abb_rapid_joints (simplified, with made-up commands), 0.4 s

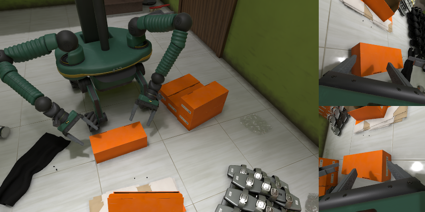R joints 102 94 61 126 97 -31 6, 408 -255 159, 44 53 -72, 19 -84 -50, 96. L joints 29 64 30 129 141 25 7, 433 25 148, 33 -60 -73, -34 -80 50, 97. Torso joints 9. Base. Camera 1158 -283 1050, -61 36 -70, 48 88 3
T_ROB_R: MoveAbsJ [101.6,94.2,61.2,126.0,97.4,-31.5,6.0], v10, fine, tool0;
T_ROB_R: g_MoveTo 95.9;
T_ROB_L: MoveAbsJ [28.8,64.3,30.1,128.8,140.8,25.0,6.7], v10, fine, tool0;
T_ROB_L: g_MoveTo 97.1;
Set_torso [8.6];
Set_base [0.0,0.0,0.0];

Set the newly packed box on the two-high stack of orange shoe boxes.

T_ROB_R: MoveAbsJ [97.7,98.8,54.7,121.6,91.0,-26.9,7.1], v150, fine, tool0;
T_ROB_L: MoveAbsJ [24.7,71.7,26.5,123.7,141.1,28.6,4.8], v150, fine, tool0;
Set_base [0.1,0.2,0.0];
